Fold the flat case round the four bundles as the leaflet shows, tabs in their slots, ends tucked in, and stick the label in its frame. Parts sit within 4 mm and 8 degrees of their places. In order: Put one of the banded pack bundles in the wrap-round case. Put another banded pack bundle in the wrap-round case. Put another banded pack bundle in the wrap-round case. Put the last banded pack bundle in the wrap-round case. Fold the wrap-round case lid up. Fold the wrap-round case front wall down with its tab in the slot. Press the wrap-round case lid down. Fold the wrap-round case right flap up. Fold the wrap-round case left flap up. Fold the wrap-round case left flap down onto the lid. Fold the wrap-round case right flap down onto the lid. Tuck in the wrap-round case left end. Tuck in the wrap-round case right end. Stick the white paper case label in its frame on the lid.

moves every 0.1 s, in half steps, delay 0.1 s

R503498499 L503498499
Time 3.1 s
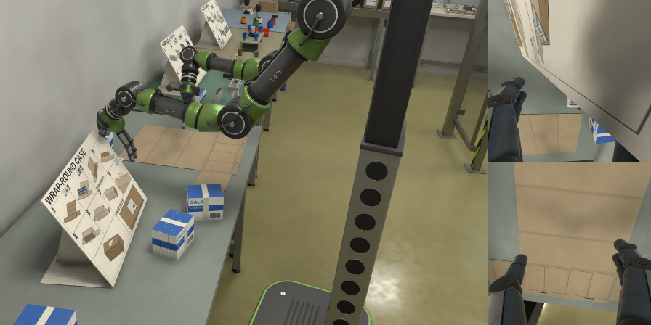C529 R453694681491600496496504600126t500425646i512574647m488574647e537631667 L401689595494599509402492520126t500575645i512426647m488426647e504636558

R506496522504508506500 L528492501500496500500
R511494557506518516500 L569482507501490503500
R515492587511528526500 L598462509503480503500
R518490601511532531500 L605438508504468506500
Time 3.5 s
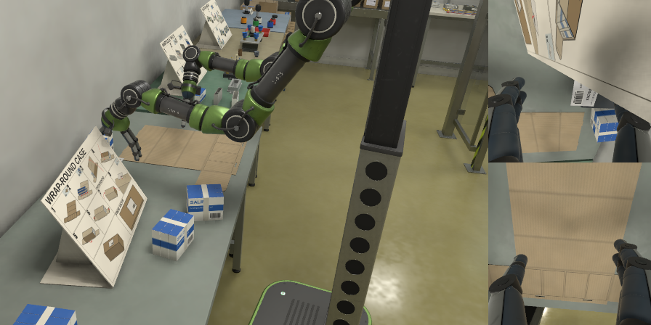C529 R453693688484599500504501600126t500425646i512574647m488574647e542634668 L410687596493599510401491515126t500575645i512426647m488426647e512640557

R520490606510534533500 L597418502506460507500
R517492607509532534500 L589410494508456508500
R514494606507532534500 L584420477508454506500
R514494606507532534500 L582438455510454507500
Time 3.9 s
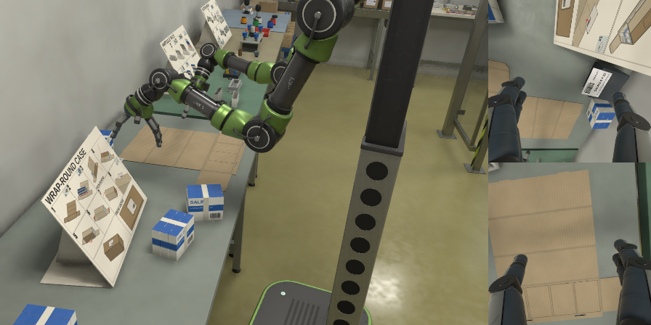C529 R456692705468594508521499598126t500425646i512574647m488574647e549638670 L424674596486598511401487493126t500575645i512426647m488426647e523645555

R512492583505526528500 L577468426510454507500
R510494548 L569496408510456507500
R506494518503506508500 L561520393511456505500
L551532389513456505500
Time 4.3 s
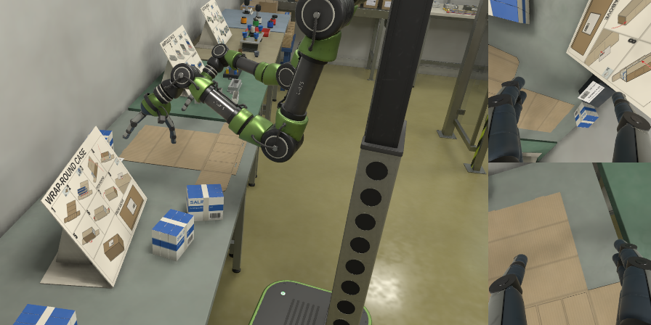C529 R457691718456588516535500594126t500425646i512574647m488574647e555640672 L437670582478597513408484463126t500575645i512426647m488426647e540649547

L548540388513456505500
L545540389513456505500
R501500498 L547540390515456506500
L549540390515456506500
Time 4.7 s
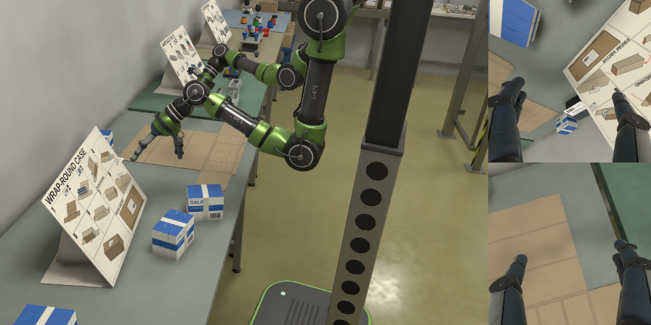C529 R457691718456588517535500594126t500425646i512574647m488574647e555640672 L445676563471595515422485440126t500575645i512426647m488426647e555650541

L551540391517456507500
L549540390517456505500
L547540390517458505500
L547540390517458505500
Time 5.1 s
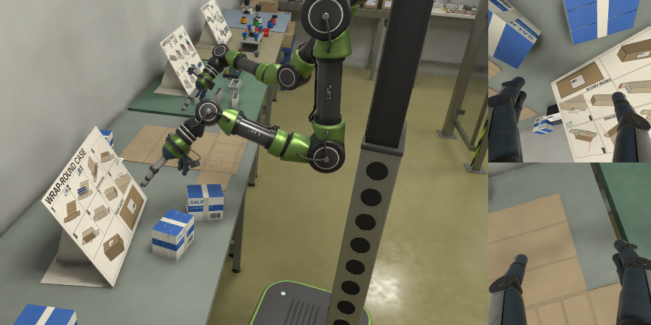C529 R457691718456588517535500594126t500425646i512574647m488574647e555640672 L453683544464592516440491420126t500575645i512426647m488426647e568649540

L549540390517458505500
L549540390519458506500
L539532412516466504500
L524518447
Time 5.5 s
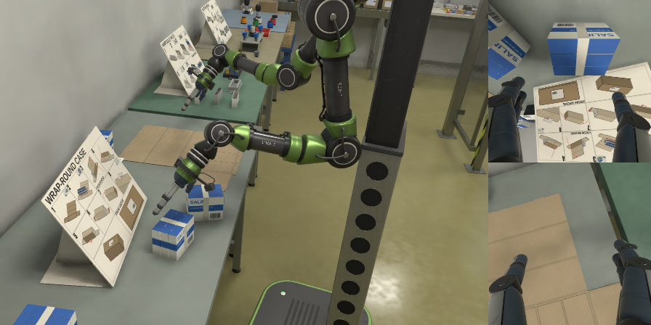C529 R457691718456588517535500594126t500425646i512574647m488574647e555640672 L461690526457589517461499408126t500575645i512426647m488426647e577647545

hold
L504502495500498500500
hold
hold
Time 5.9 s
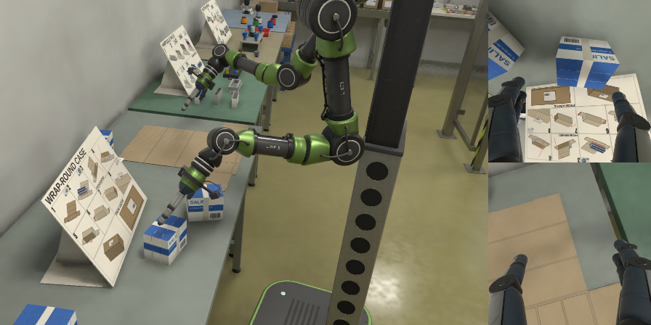C529 R457691718456588517535500594126t500425646i512574647m488574647e555640672 L462691524456588517464500407126t500575645i512426647m488426647e578647546

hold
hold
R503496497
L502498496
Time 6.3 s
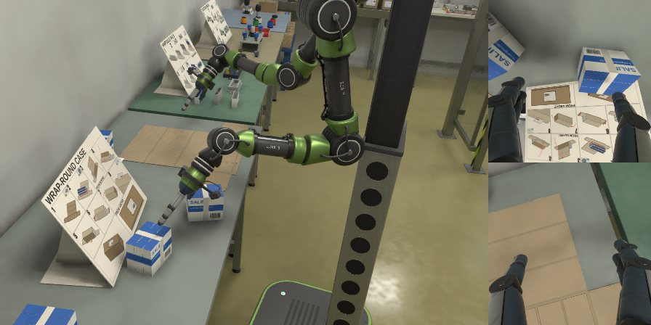C529 R457691718456588517535500594126t500425646i512574647m488574647e555640672 L462691524456588517464500407126t500575645i512426647m488426647e578647546

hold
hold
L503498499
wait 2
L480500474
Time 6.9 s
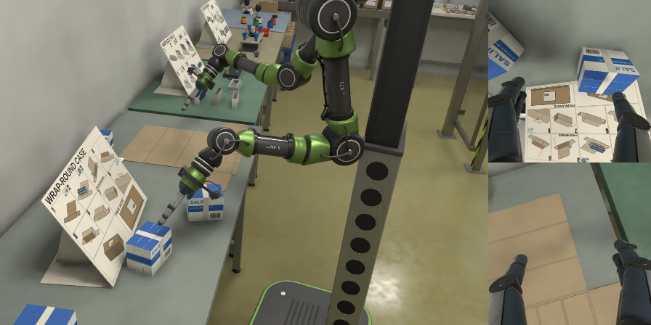C529 R457691718456588517535500594126t500425646i512574647m488574647e556640672 L462691523456588517464500407126t500575645i512426647m488426647e578647546

L458502450
L441504429
L436506425500502500500
L443518430
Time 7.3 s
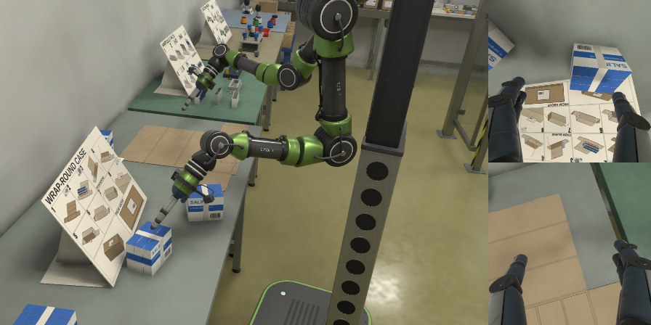C529 R457691718456588517535500594126t500425646i512574647m488574647e556640672 L455692515456588517464500407126t500575645i512426647m488426647e567649546

L453534441
L473560462
L488576482
L500576496
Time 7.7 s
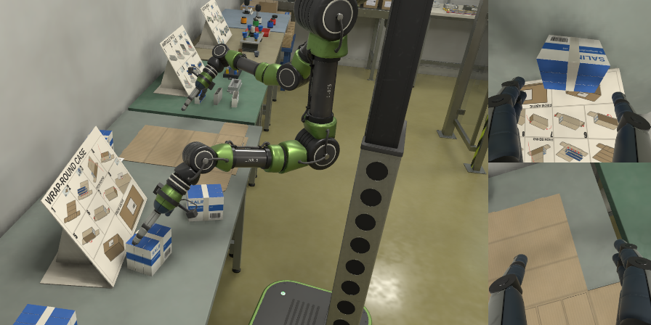C529 R457691718456588517535500594126t500425646i512574647m488574647e556640672 L447699506457588518463500407126t500575645i512426647m488426647e559650544

L503562499
L502538501
hold
hold
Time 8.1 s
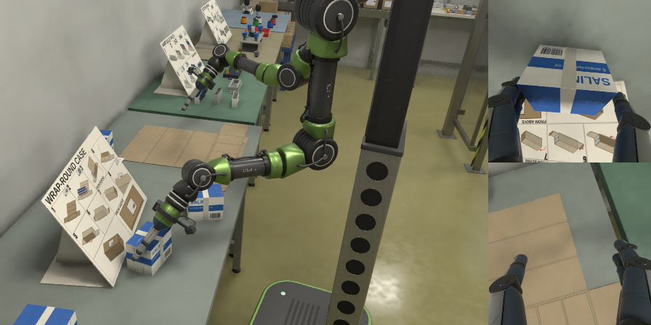C529 R457691718456588517535500594126t500425646i512574647m488574647e556640672 L447708506456588517463500407126t500575645i512426647m488426647e558650544

R503498499 L503500499
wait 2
Lt500492500m500509500
Lt500488500m500512500
Lt500489500m500511500
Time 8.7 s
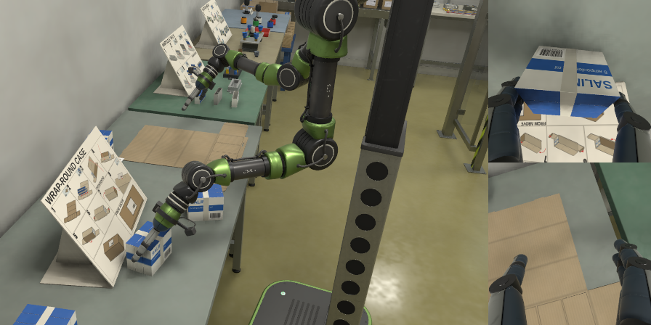C529 R457691718456588517535500594126t500425646i512574647m488574647e556640672 L447709506456588517464500407125t500570646i512426647m488432647e558650544

Lt500489500m500507500
Lt500496501i500506502m500504501
Lt500483503i500517505m500515503
Lt500469502i500528506m500528503
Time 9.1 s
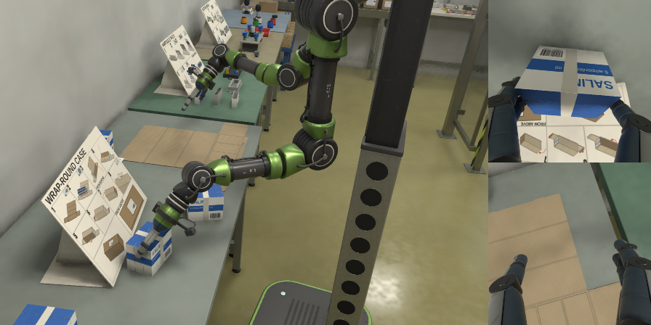C529 R457691718456588517535500594126t500425646i512574647m488574647e556640672 L447709506456588517463500407113t500562646i512428647m488436646e558650544

Lt500466500i500526505m500531502
L502476505500502500500t500464499i500526503m500534501
L506438518498506499500i500524503
L510408543498512499500i500522503m500535501
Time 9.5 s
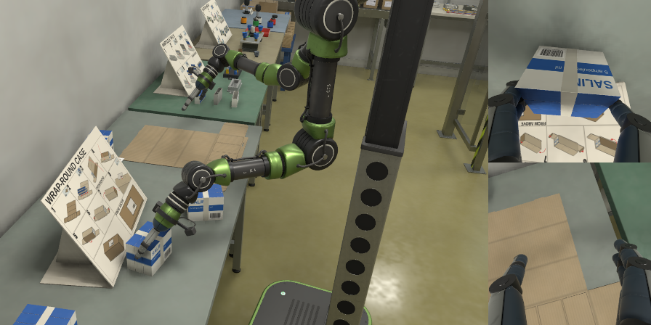C529 R457691718456588517535500594126t500425646i512574647m488574647e556640672 L447708506457588517463500407106t500559646i512435648m488437647e558650544

L517402572497518497500
L522412596495524496500
L523422610495526496500
L523428614496528494500
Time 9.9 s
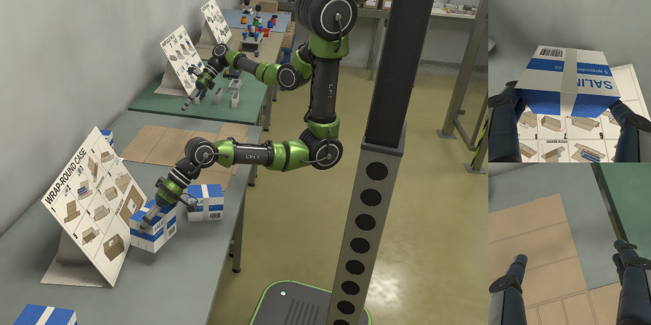C529 R457691718456588517535500594126t500425646i512574647m488574647e556640672 L450692519460590519453498412106t500559646i512435648m488437647e565650544

L524430617498528495500
L526434618498528495500
L527440620500528496500
L528452623500530496500
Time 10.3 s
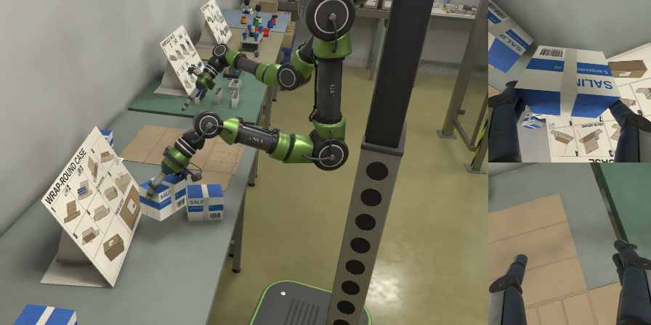C529 R457691718456588517535500594126t500425646i512574647m488574647e556640672 L454680539467591523440498420106t500559646i512435648m488437647e567649541

L531466626499530497500
L534484630499530497500
L539500629501528498500
L540512630502528496500
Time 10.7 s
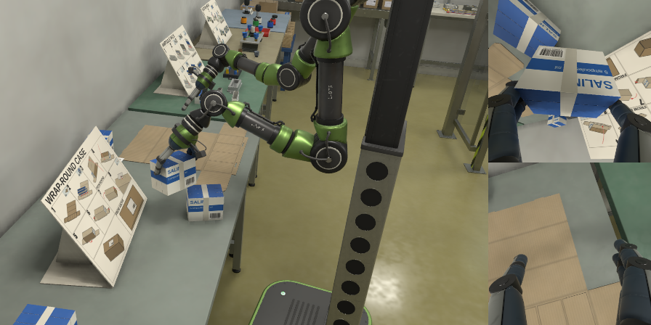C529 R457691718456588517535500594126t500425646i512574647m488574647e556640672 L459675561473592526427498431106t500559646i512435648m488437647e567649537

L541520628502528496500
L539522627502530496500
L541522628502530496500
L541522628503530499500
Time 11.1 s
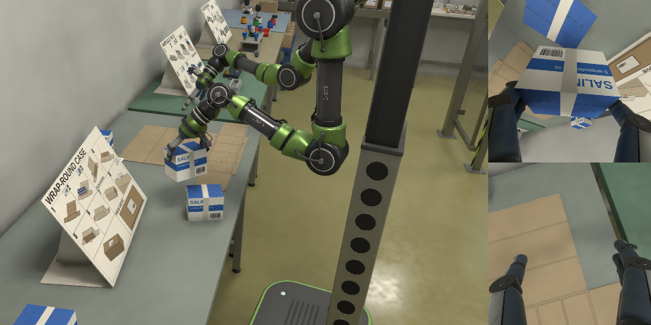C529 R457691718456588517535500594126t500425646i512574647m488574647e556640672 L465679583479593530417499444106t500559646i512435648m488437647e564649534

L541524628503528499500
L541522628504528500500
L541522628505528498500
L541522628505530498500
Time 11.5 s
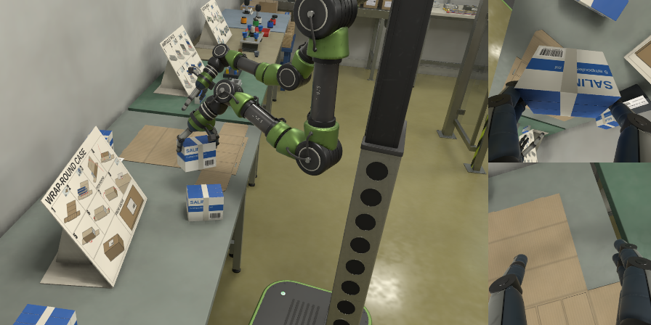C529 R457691718456588517535500594126t500425646i512574647m488574647e556640672 L471683602484593533410500457106t500559646i512435648m488437647e559650535

L541524628505530498500
L539522629504528500500
L539522629504528500500
L541522628506528501500t500465499i500520504m500536501
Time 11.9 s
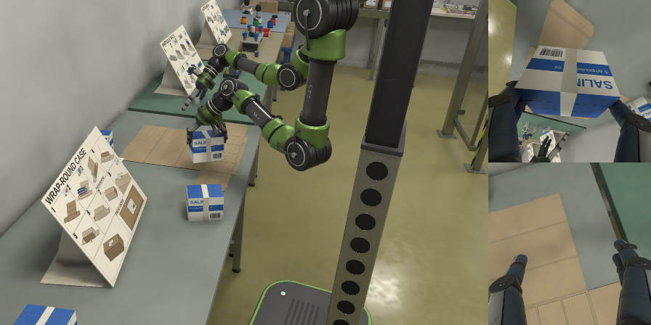C529 R457691718456588517535500594126t500425646i512574647m488574647e556640672 L478687627491592538403501475106t500559646i512435648m488437647e551650544

L541522628506528501500
L541522628506528501500
L539522627506528501500
L540522626508528501500
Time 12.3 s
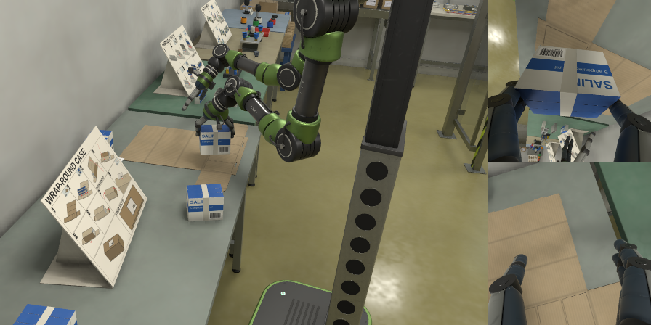C529 R457691718456588517535500594126t500425646i512574647m488574647e556640672 L485692650498591541400502491106t500559646i512435648m488437647e545649555

L540522626508528501500
L542522626508528501500
L541520628510528502500
L534516604508522501500
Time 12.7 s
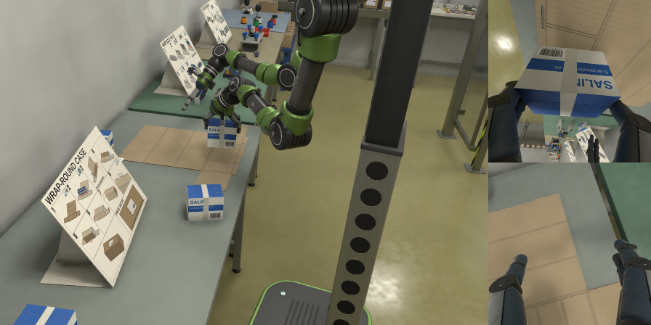C529 R457691718456588517535500594126t500425646i512574647m488574647e556640672 L492696672504590544400501507106t500559646i512435648m488437647e541646568

L521508563506514501500
hold
hold
hold
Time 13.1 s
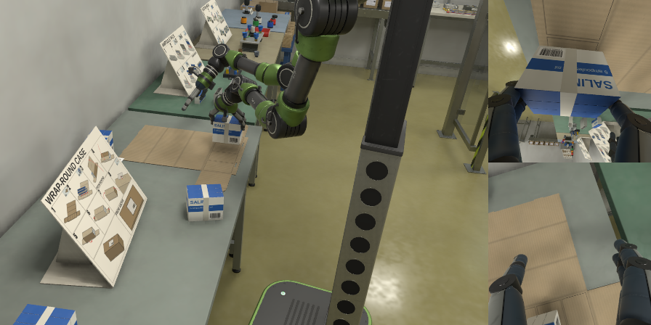C529 R457691718456588516535500594126t500425646i512574647m488574647e556640672 L495698683507589546401500516106t500559646i512435648m488437647e540644573

hold
hold
hold
L500524500
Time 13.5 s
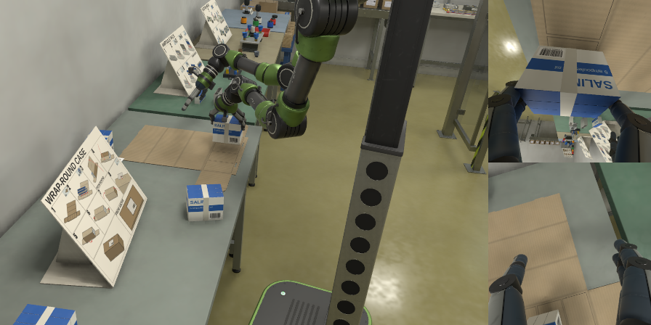C529 R457691718456588516535500594126t500425646i512574647m488574647e556640672 L495698683507588546401500516106t500559646i512435648m488437647e540644573

L498550499
L498554499
L499538497
L499524497
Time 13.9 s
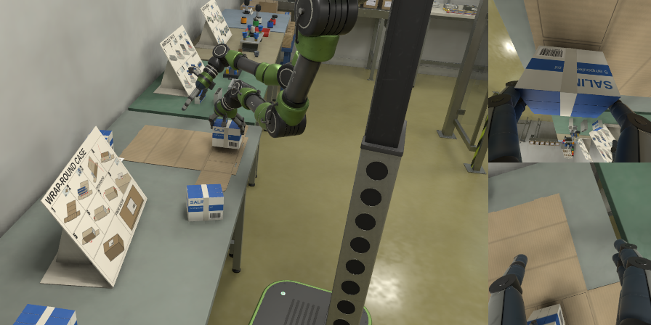C529 R457691718456588517535500594126t500425646i512574647m488574647e556640672 L495705683507588546401500516106t500559646i512435648m488437647e539643575

L502520496i500519504m500537501
hold
L502504496
hold
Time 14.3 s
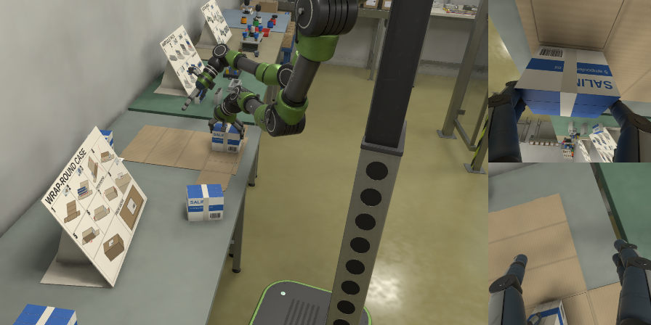C529 R457691718456588517535500594126t500425646i512574647m488574647e556640672 L495708683507588547401500516106t500559646i512435648m488437647e539643575

hold
L502502496t500482501i500510502m500519502
Lt500501500i500500501m500500501
Lt500501500i500499500m500499500
Lt500502500i500498500m500498500
Lt500502501i500498501m500497500
Lt500510501i500497501m500492500
Lt500513500i500497500
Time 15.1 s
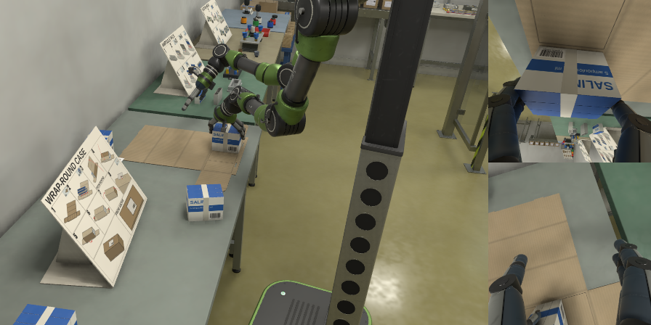C529 R457691718456588516535500594126t500425646i512574647m488574647e556640672 L495709683507588546401500516120t500566646i512427647m488431647e539643575

Lt500511499i500498500
Lt500504499m500499500
hold
L501474498t500499500i500501500
R504498500 L502432496i500502500
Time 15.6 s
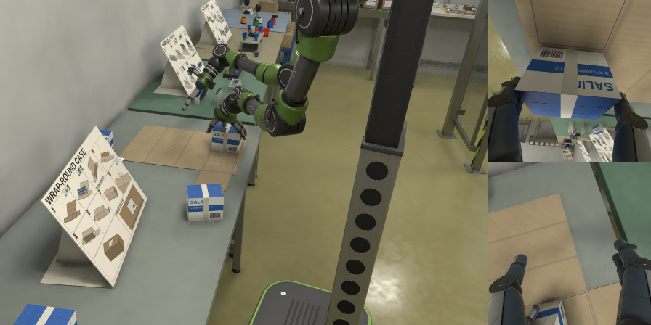C529 R457691718456588516535500594126t500425646i512574647m488574647e556640672 L495709683507588546401500516126t500576646i512424646m488426647e539643575

L509402480
L521400450
L537424418
R503496497 L545456393
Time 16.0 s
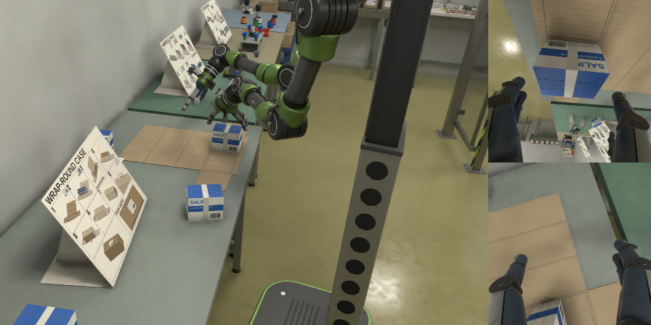C529 R457691719456588516535500594126t500425646i512574647m488574647e556640672 L496696680507588547401500515126t500575646i512426647m488426647e541645571

L553480381
L553494375
L555500376
L553502375
